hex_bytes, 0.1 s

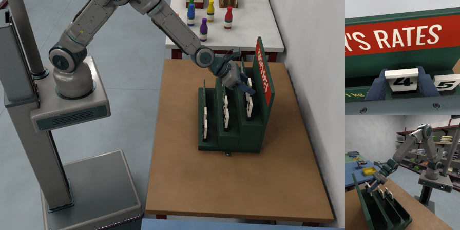R 289 790 1007, 82 57 -4, -6 0 -100, 45. Base. Camera 1017, 0 68 73, 100 0 0

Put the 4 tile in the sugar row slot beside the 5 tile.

7EA801814800800800A41800800800
